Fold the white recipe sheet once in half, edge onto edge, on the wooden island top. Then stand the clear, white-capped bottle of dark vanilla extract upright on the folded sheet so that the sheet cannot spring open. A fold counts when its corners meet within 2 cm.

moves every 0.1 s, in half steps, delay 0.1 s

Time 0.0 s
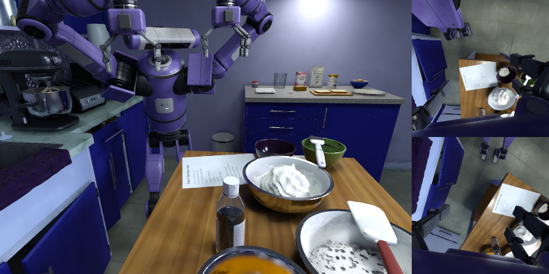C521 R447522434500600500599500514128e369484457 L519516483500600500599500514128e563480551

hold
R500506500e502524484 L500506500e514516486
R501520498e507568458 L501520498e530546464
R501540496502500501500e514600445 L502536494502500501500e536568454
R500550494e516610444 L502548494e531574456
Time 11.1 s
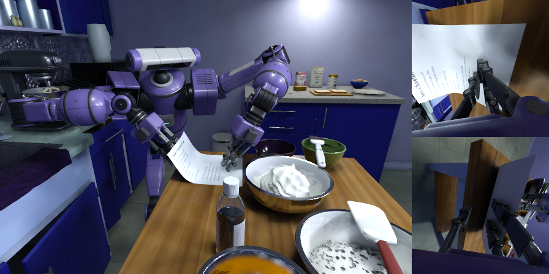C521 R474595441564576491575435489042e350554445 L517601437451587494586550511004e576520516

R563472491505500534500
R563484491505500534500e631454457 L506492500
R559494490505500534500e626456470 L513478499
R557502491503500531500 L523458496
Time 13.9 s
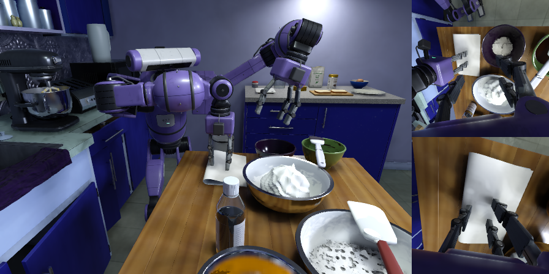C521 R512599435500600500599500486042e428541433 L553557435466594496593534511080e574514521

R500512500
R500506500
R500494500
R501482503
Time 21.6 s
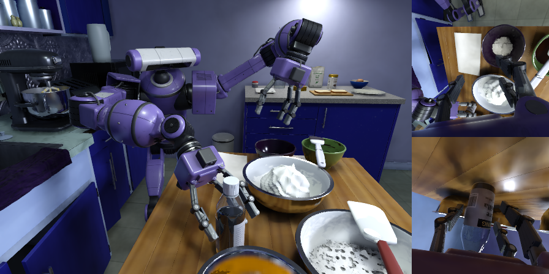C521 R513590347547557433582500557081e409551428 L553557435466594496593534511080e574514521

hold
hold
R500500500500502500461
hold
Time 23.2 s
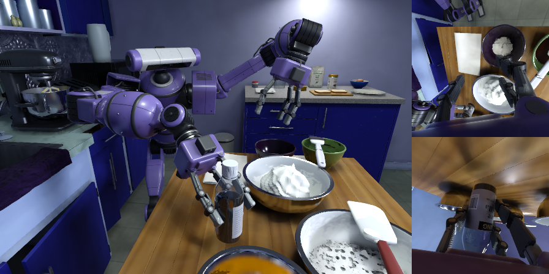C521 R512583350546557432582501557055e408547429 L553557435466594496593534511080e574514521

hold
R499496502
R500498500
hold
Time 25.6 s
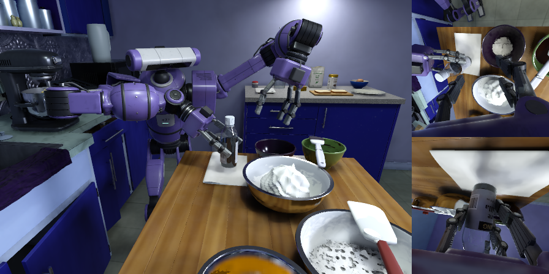C521 R520586433575557467540501592055e392544430 L553557435466594496593534511080e574514521

R505526510
R499518504
R499510502
hold
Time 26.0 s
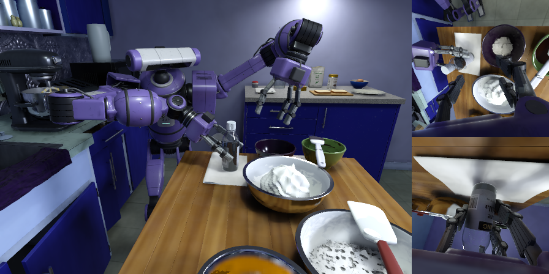C521 R521591435576557468538501592055e394548429 L553557435466594496593534511080e574514521

hold
hold
R500504500500500500534
hold
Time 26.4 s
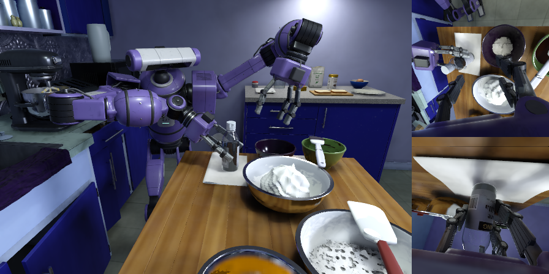C521 R521591435576557468538501592055e394548429 L553557435466594496593534511080e574514521

hold
hold
hold
hold
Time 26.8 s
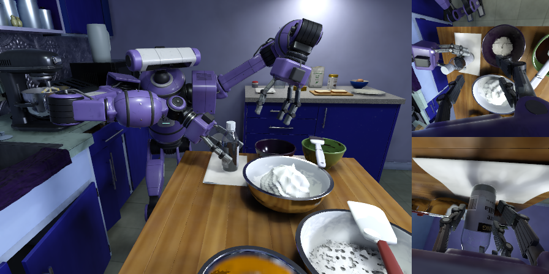C521 R521591435576557468538500592079e394549429 L553557435466594496593534511080e574514521

hold
hold
R496496500
R488490504
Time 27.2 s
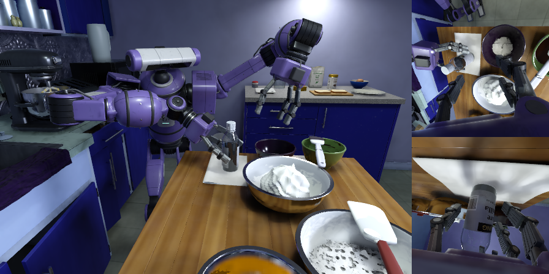C521 R520591435576557468538501592089e394549429 L553557435466594496593534511080e574514521

R475480510
R463468514
R452454521
R444440524
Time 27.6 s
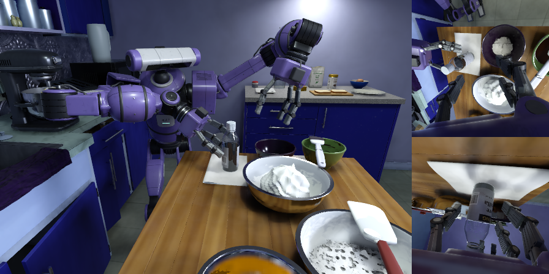C521 R514586438576557468538501592089e389546430 L553557435466594496593534511080e574514521

R444434524
R452436521e447442527
R462448516e459452525
R475464510
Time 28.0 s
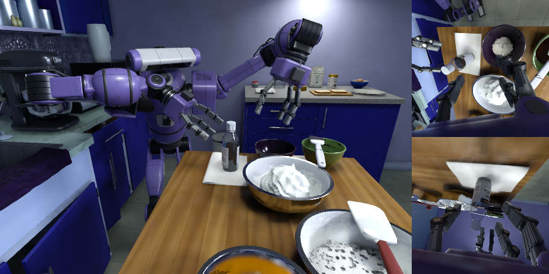C521 R502572442576557468538501592089e377535435 L553557435466594496593534511080e574514521

R487480506
R495492502
R500498500
hold
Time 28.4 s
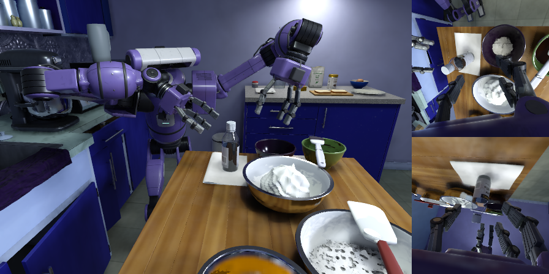C521 R500568444576557468538501592089e372531438 L553557435466594496593534511080e574514521

hold
hold
hold
hold
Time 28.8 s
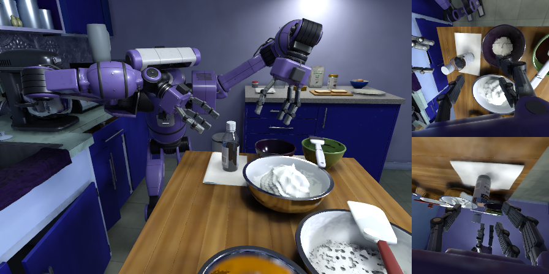C521 R500568444576557468538501592089e373531438 L553557435466594496593534511080e574514521

hold
hold
hold
hold
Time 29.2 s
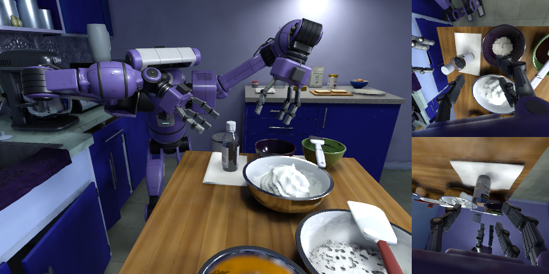C521 R500568444576557468538501592089e373531438 L553557435466594496593534511080e574514521

done
